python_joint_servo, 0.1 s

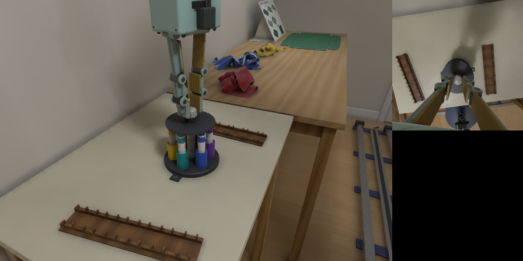R joints 4 38 108 0 34 12, 760 -46 160, 0 0 -100, -28 -96 0, 29. Torso joints 147. Camera 497 432 407, 40 -77 -50, -89 -45 -2
arm.servo_j([0.063, 0.656, 1.891, 0.002, 0.598, 0.215])
arm.gripper.move(0.029)
torso.move(0.147)

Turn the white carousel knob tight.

arm.servo_j([0.064, 0.657, 1.890, 0.005, 0.599, 0.578])
arm.gripper.move(0.017)
